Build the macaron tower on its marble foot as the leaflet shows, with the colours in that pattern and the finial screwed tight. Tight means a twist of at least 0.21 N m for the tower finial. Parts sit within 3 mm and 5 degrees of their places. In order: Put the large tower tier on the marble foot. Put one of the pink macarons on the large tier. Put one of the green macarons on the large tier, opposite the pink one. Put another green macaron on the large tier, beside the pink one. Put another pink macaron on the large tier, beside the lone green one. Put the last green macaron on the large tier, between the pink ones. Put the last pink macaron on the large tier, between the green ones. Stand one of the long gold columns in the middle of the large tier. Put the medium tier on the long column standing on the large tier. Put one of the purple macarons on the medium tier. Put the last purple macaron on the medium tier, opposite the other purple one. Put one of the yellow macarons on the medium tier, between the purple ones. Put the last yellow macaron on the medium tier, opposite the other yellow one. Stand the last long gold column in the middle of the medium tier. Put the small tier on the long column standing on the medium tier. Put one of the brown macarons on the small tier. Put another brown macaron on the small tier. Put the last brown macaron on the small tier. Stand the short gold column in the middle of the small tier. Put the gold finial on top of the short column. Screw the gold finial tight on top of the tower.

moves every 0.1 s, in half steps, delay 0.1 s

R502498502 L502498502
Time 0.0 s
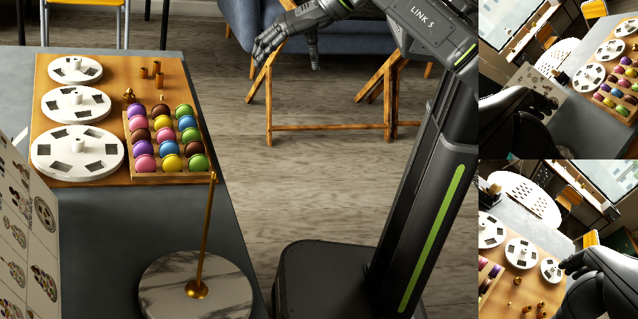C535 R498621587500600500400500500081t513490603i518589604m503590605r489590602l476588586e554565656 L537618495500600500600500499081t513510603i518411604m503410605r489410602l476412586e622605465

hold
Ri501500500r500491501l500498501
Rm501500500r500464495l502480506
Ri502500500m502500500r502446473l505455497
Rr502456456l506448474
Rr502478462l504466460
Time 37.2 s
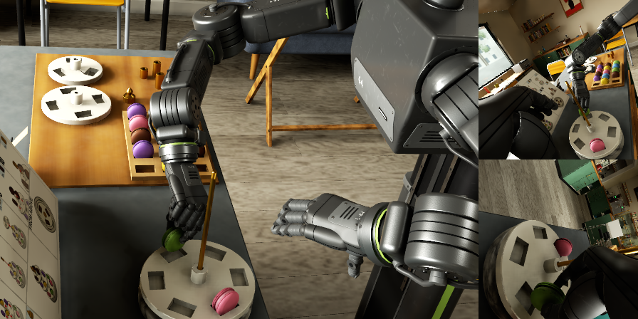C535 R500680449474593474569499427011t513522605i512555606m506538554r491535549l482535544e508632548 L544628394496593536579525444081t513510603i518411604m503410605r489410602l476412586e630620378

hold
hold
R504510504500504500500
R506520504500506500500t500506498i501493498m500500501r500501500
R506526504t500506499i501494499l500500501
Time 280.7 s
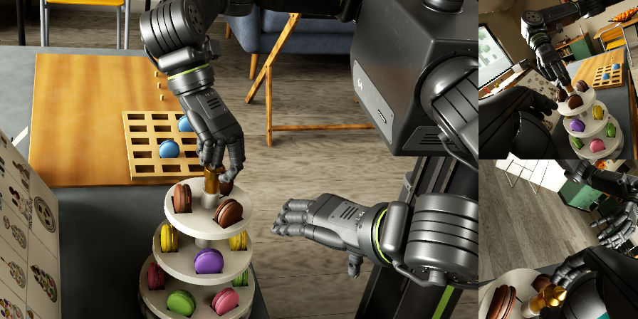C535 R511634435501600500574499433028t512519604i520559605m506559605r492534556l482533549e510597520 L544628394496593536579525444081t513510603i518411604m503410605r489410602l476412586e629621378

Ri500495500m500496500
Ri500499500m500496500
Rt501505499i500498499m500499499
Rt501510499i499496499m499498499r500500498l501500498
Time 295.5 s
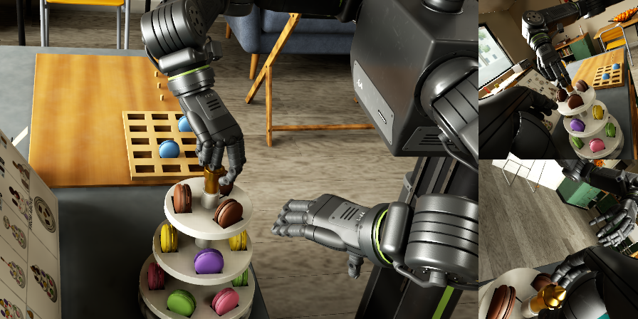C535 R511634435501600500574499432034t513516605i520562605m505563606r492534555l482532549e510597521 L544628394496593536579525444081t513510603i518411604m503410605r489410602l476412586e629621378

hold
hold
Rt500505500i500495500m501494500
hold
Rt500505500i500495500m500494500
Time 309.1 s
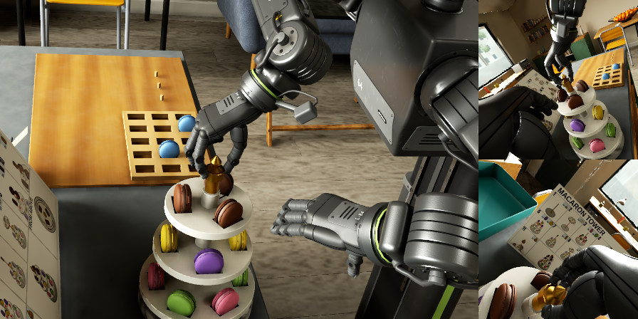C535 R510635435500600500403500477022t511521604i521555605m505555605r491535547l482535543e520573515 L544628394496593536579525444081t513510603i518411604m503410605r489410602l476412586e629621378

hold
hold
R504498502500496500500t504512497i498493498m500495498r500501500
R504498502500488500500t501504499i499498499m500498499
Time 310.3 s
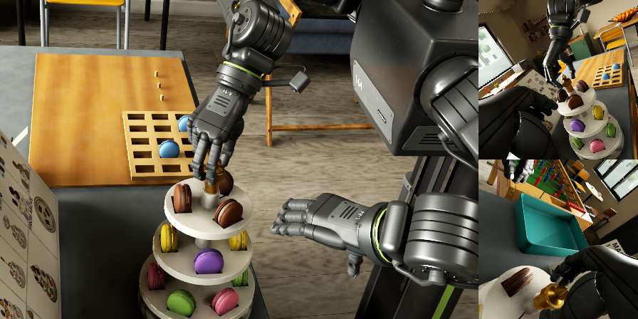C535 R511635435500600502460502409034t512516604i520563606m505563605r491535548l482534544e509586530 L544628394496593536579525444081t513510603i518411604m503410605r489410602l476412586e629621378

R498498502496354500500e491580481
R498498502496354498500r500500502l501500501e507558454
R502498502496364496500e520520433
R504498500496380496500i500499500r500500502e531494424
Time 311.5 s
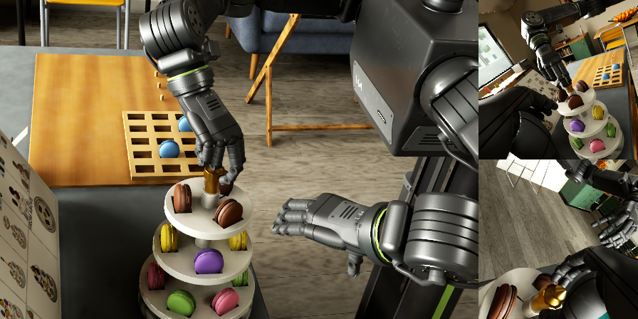C535 R511635435500600500575500433034t512516604i520562606m505563605r492534556l482533549e510597520 L544628394496593536579525444081t513510603i518411604m503410605r489410602l476412586e629621378

Rt500505500i500494500m500495500
Rt500499500i500494500m500495500
Ri500494500m500495500
Ri499499500m500497500
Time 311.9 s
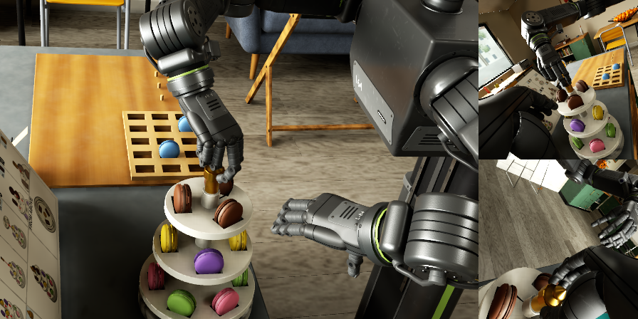C535 R511635435500600500575500433025t512518605i521556606m505557606r492534556l482533550e510597520 L544628394496593536579525444081t513510603i518411604m503410605r489410602l476412586e629621378

Rt501508499i499497499m500498499r500500499
Rt501515497i499495498m500497498r500500497l500500498
Rt502519495i499492497m500495497
Rt501516496m500494497
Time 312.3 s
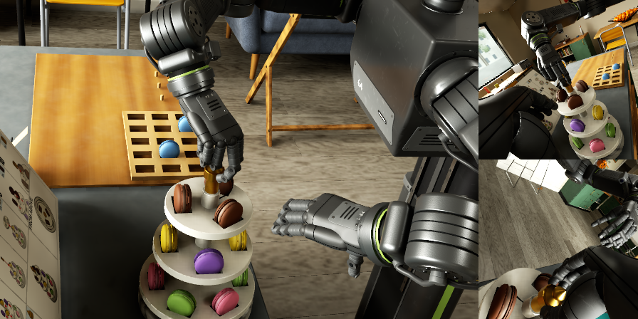C535 R511635435500600500575500433023t513520604i520555606m505556605r492534554l482533549e510597520 L544628394496593536579525444081t513510603i518411604m503410605r489410602l476412586e629621378

R502498502500514500500i498490497m500492497r500500498l501500498e497488510
R502498502500542500500r500500498
R502498502500572502500r500500498l501500498e487454559
R500498502498600502500
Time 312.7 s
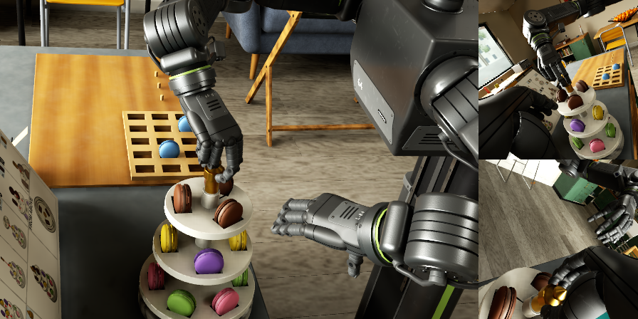C535 R511635435500600501566500425022t512521604i520555605m506556605r492534552l483533547e510596522 L544628394496593536579525444081t513510603i518411604m503410605r489410602l476412586e629621378

R500498504498614500500t501516496i499491498m499493498r500500498l500500498e505404558
R502498504498622500500
R502498504496626498500
R502498504498626500500r500501498l500501498e571364478
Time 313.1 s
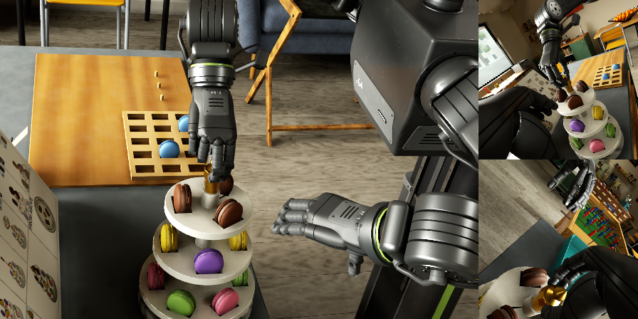C535 R511635435499600501510501401022t512521604i521554606m505556605r492533550l482533545e509583531 L544628394496593536579525444081t513510603i518411604m503410605r489410602l476412586e629621378

R502500504498626500500e562406464
R502500504498626500500e537464456
R500498504498628502500t504515496m500492497r500501499l500501499e511514451
R500498504498630502500e496554440
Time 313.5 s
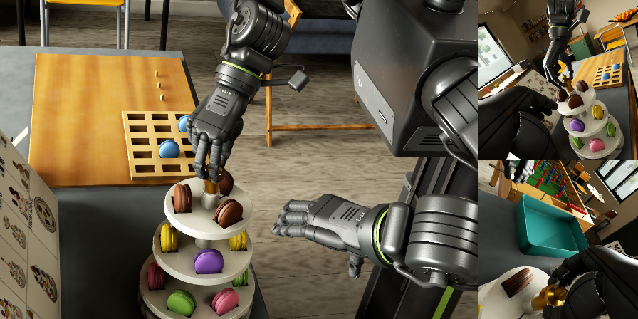C535 R511635435501600501444502417021t510521604i521554606m505556605r492534548l482534543e519566527 L544628394496593536579525444081t513510603i518411604m503410605r489410602l476412586e629621378

R500498504498624504500e494570432
R502498504498614502500
R502498504500588502500i498491497r499501499e526520435
R504498504500554502500
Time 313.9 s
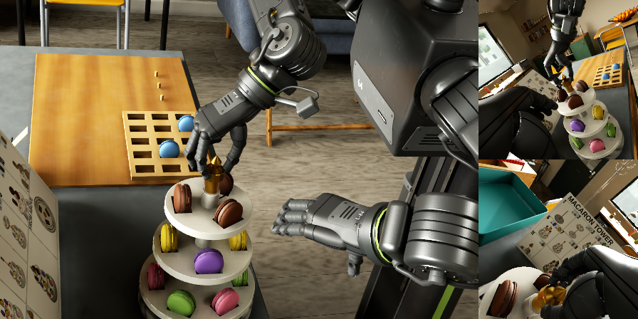C535 R510635435500600500405500469022t512521604i521554606m505556605r492535548l482535543e518573518 L544628394496593536579525444081t513510603i518411604m503410605r489410602l476412586e629621378

hold
hold
hold
hold
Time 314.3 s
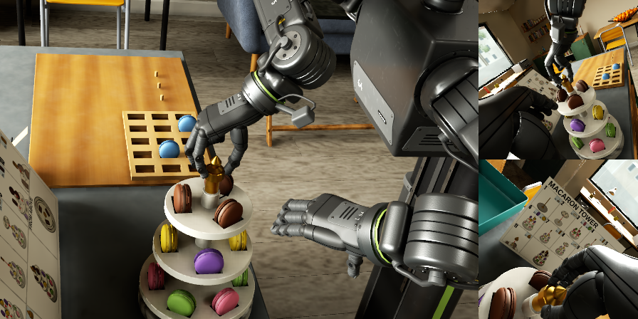C535 R510635435500600500401500485022t512521604i521554606m505556605r491536547l482535542e521573513 L544628394496593536579525444081t513510603i518411604m503410605r489410602l476412586e629621378

R504498502500496500500t502512497i498493498m500494498
R502498502500488500500t501504499i499498499m500498499
R502498502500464500500t500499500i500501500m500501500
R502500504500438500500t500499500m500501500e461524546
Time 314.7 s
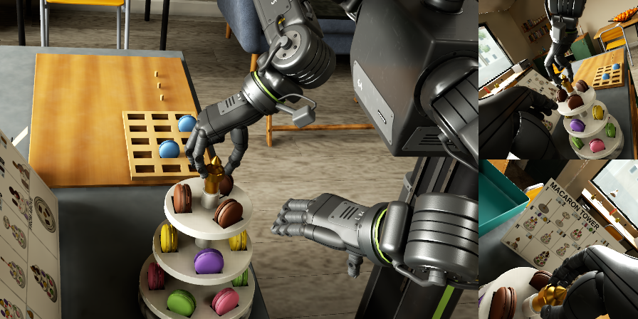C535 R510635435500600500402500481023t512520604i520555606m506556605r491536547l482535542e521573513 L544628394496593536579525444081t513510603i518411604m503410605r489410602l476412586e629621378

R504500502500412500500t500498500i500501500m500502500e444546567
R502500504500396500500t499498500i500502500m500502500e437564576
R502498504500386500500t499495500i500507500m500505500r500499501l500500501
R502498504498382500500t500497500i500508499m500505499r500498503l500499501
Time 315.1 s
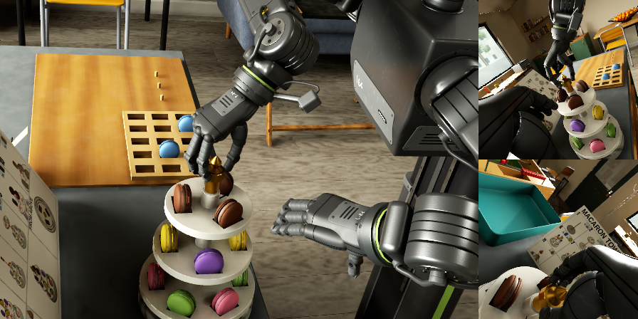C535 R511635435500600501421500439028t512518604i521558606m505559606r491536547l482535542e514578522 L544628394496593536579525444081t513510603i518411604m503410605r489410602l476412586e629621378

R502498504498380500500t500499500i499505499m500504500r500499505l500499503
R500498504498380500500i499501500m500501500l501498504
R500498502498380500500r500500502l501499505
R498498502498380498500i500499500r500500502
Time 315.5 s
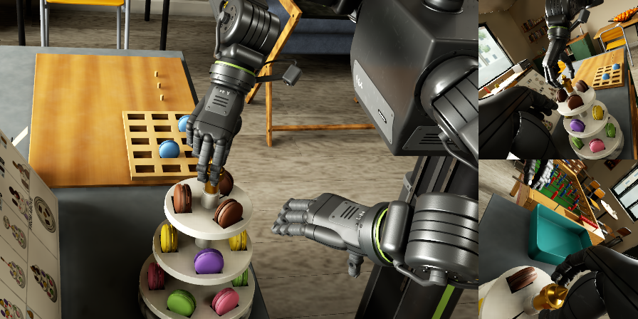C535 R511635435499600501475501403035t512516604i520564605m505563605r491534552l482533546e508588532 L544628394496593536579525444081t513510603i518411604m503410605r489410602l476412586e629621378

R500498502498380498500l500500503e498568470
R502498502498380498500r500500502e509544450
R504498502496382498500r500500502e520510437
R504498502496390498500e528486428
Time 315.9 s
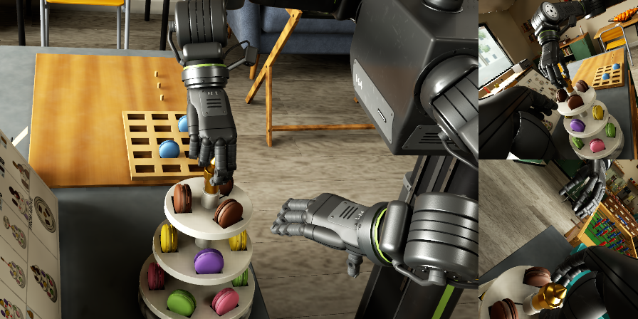C535 R510635435500600502540502408034t512516604i520563605m505563605r491534554l482533550e506599530 L544628394496593536579525444081t513510603i518411604m503410605r489410602l476412586e629621378

R504496500496422498500
R502496500496456500500r500500501
R502498502
hold
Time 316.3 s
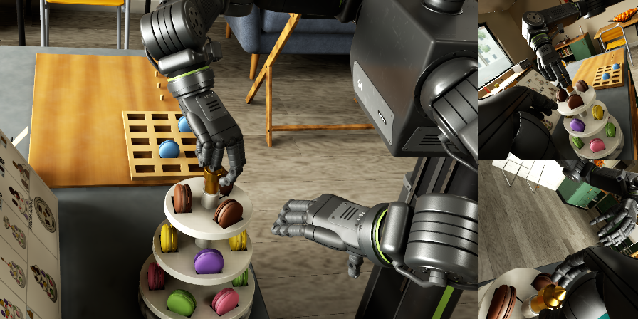C535 R511635435501600500574499432034t512516604i520563605m505563605r491534555l482533550e510597521 L544628394496593536579525444081t513510603i518411604m503410605r489410602l476412586e629621378

hold
hold
Rt500505500i500495500m500495500
hold
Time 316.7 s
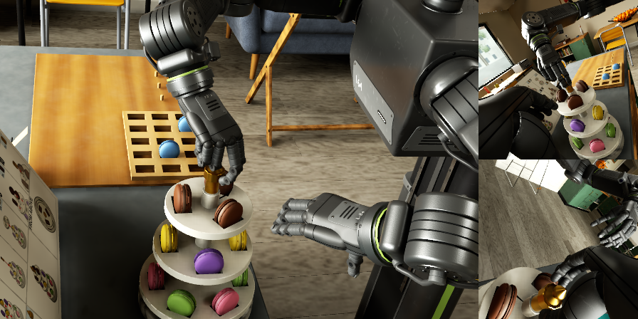C535 R510635435501600499574499433034t512516604i520563605m505563605r491534555l482533550e510597520 L544628394496593536579525444081t513510603i518411604m503410605r489410602l476412586e629621378

Rt500505500m500495500
Rt500499500i500495500m500495500
Rt500499500m500495500
Rt500501500i500499500m500499500
Rt501513498i499496499m500495498r500500499l500500499
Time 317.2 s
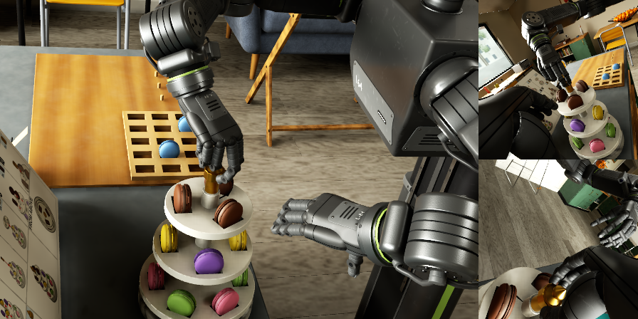C535 R511635435500600500574499433026t512518605i520557606m505557606r491534555l482533550e510597520 L544628394496593536579525444081t513510603i518411604m503410605r489410602l476412586e629621378

Rt502524493i498491497m499491496r500500497l500500498
Rt503530488i498486495m499486493l501500498
Rt503528489l501501498
R502500502500506500500t503528489i498485495m500484493r500500498l501501498
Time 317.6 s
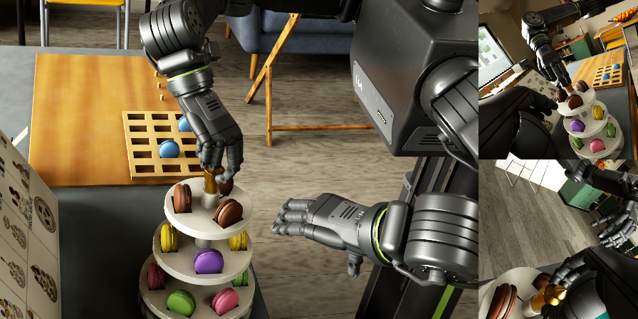C535 R510635435500600500574499433022t512522604i520556605m505556605r491534553l482533548e510597520 L544628394496593536579525444081t513510603i518411604m503410605r489410602l476412586e629621378

R502502502500516500500r500500498
R502502502500532500500r500500498l500500498
R502502502500548500500e488482535
R502502502500560500500m498485494r500500498l500500498
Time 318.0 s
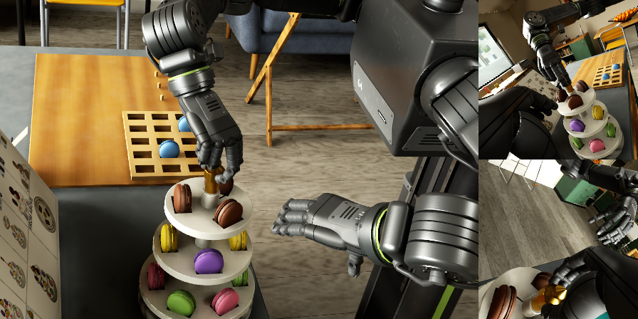C535 R511635435500600500569500428021t512522604i520555605m506556605r492534551l482534546e509597522 L544628394496593536579525444081t513510603i518411604m503410605r489410602l476412586e629621378

R502502504500566500500
R502502504500568500500e496454538
R502502502500568500500t503529489r500501498l500501498
R502502502498568500500e511432523
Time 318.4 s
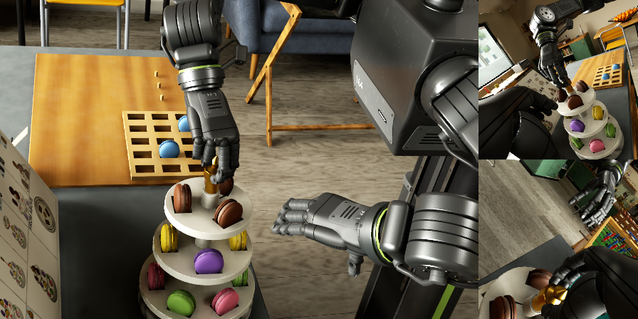C535 R511635435500600500541500409021t512522604i520555605m504555605r492534549l482534544e508592529 L544628394496593536579525444081t513510603i518411604m503410605r489410602l476412586e629621378

R502502502498568500500
R500502502498568500500
R502502502500568500500
R502502504500568500500r500501499e547410479
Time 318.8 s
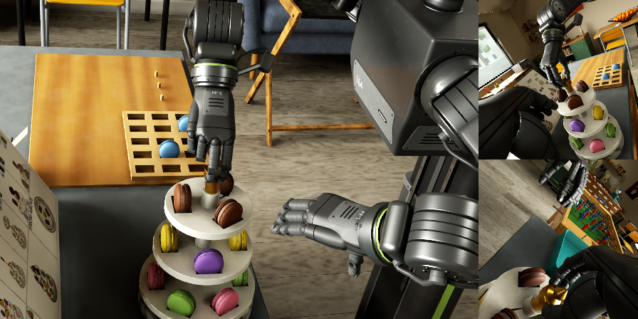C535 R511635435500600500505500400021t512522604i520555605m504555605r492535547l482535543e510580532 L544628394496593536579525444081t513510603i518411604m503410605r489410602l476412586e629621378

R500502504500568500500e548422473
R500502504500570500500e540444472
R500502504500570500500e528470474
R500502504500570500500e516492473
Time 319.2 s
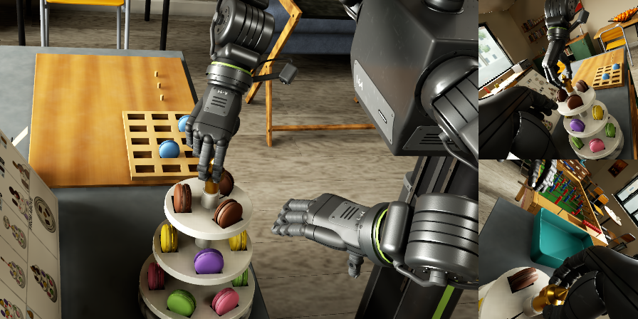C535 R511635435500600500468500405021t510522604i520555605m504556605r492536547l482535543e517568529 L544628394496593536579525444081t513510603i518411604m503410605r489410602l476412586e629621378

R500502504500570502500e508506472
R500502504500570502500e500520468
R502502502500570502500t507528489e496530466
R500502504500570502500e494538462
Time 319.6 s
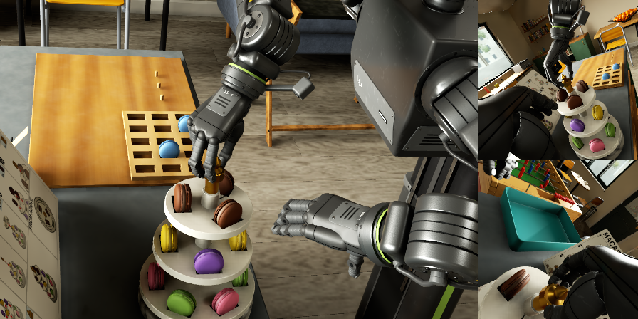C535 R511635435500600500435500424020t508522604i521555605m504556605r492536547l482535543e519567525 L544628394496593536579525444081t513510603i518411604m503410605r489410602l476412586e629621378

R500502504500570500500e496544458
R500502504500570500500t509528488e503538454
R502502504500570500500
R502500504500558502500t511528489
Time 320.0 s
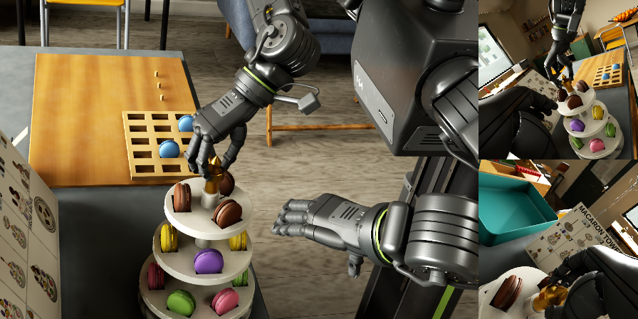C535 R511635435500600500412500453020t507523604i521555605m504555605r492536547l482535543e518573520 L544628394496593536579525444081t513510603i518411604m503410605r489410602l476412586e629621378

R504500502500538502500
hold
Rt513528489i497485495
hold
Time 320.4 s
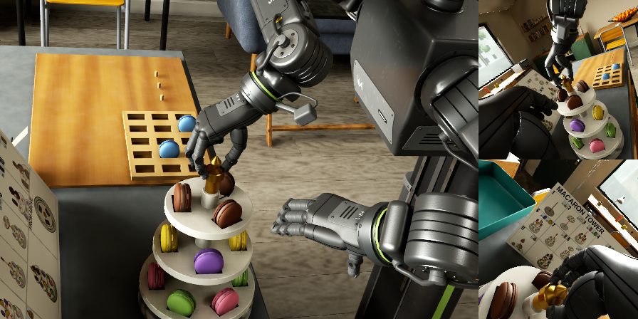C535 R510635435500600500403500476019t507523603i520555605m504554605r492536547l482535543e520574515 L544628394496593536579525444081t513510603i518411604m503410605r489410602l476412586e629621378

hold
R502498502500496500500t511522493i498488497m500490496
R502494502500488500500t504508499i499496499m500496499
R502494502500466500500t500499500i500501500m500501500
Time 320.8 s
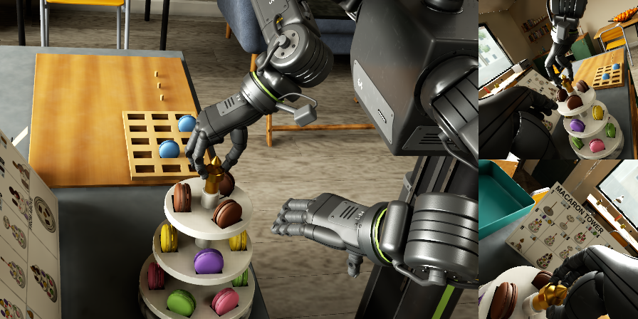C535 R510635435500600500403500476019t507523603i520555605m504555605r492536547l482535543e520574515 L544628394496593536579525444081t513510603i518411604m503410605r489410602l476412586e629621378

R502496502500440500500t500499500m500501500e463528544
R504496502500406500500t500499500i500502500m500502500e444556567
R502498504500382500500t500499500i500502500m500502500e435580582
R502498504500366500500t501495500i500505500m500505500r500499501l500500501
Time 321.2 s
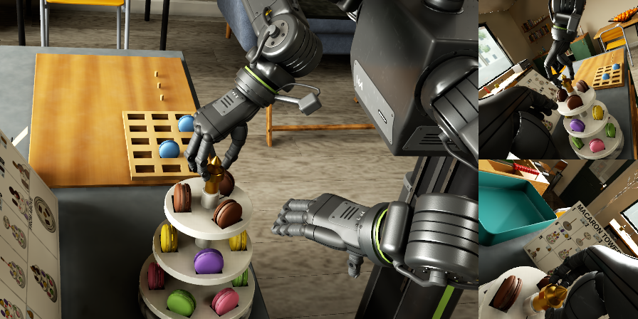C535 R511635435500600501417500444025t507520604i520558605m504558606r492536547l482535543e515577521 L544628394496593536579525444081t513510603i518411604m503410605r489410602l476412586e629621378

R500498504498360500500t504494500i500505500m501505499r500498503
R500498504498356500500t505495500i500503500r500499505l500499503
R498498502496356498500t504499501m501502500r500499504l501497504e481578515
R498500502496356498500t503501500m501500500l501498505
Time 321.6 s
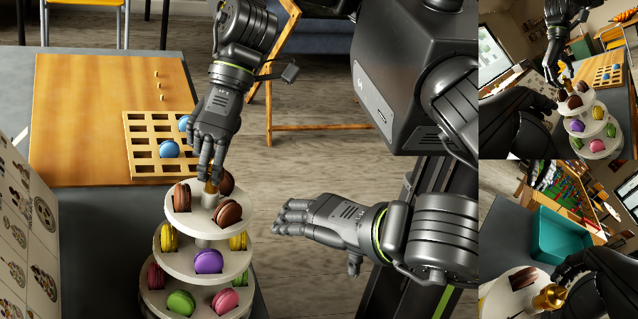C535 R511635435500600502480502402035t510515604i520562605m505563605r492534550l482534545e507590532 L544628394496593536579525444081t513510603i518411604m503410605r489410602l476412586e629621378

R498498502496358498500r500501503l500500503e507558454
R502500502496366498500r500501503l500500502e518526431
R504498502496380498500e529492424
R506496500496416498500l500500501
